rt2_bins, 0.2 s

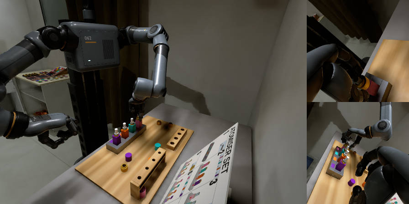R 470 -356 180, 1 34 -94, 4 94 34, 9, tips 18 28 107, 25 64 109, 6 44 75, -13 40 67. L 426 1 105, 0 0 -100, 91 -41 0, 35, tips 16 -21 124, 26 -72 125, 6 -72 125, -13 -41 66. Camera 925 -482 493, -58 70 -40, 76 65 4

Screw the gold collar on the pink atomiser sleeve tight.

0 128 128 128 128 128 128 232 128 128 128 128 128 128 128 128 128 128 128 128 127 128 130 127 127 209 163 128 128 128 128 128 128 128 128 128 128 128 128
